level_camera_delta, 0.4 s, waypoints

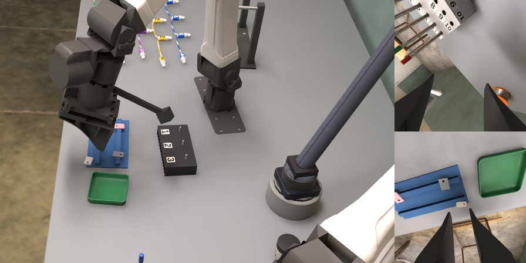R -92 796 843, -26 97 -3, 0 -3 -100, 27. L 58 737 382, -71 71 1, 47 48 -74, 75. Camera 855, 7 67 74, 99 -11 0

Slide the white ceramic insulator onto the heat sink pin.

R499514491500514498500
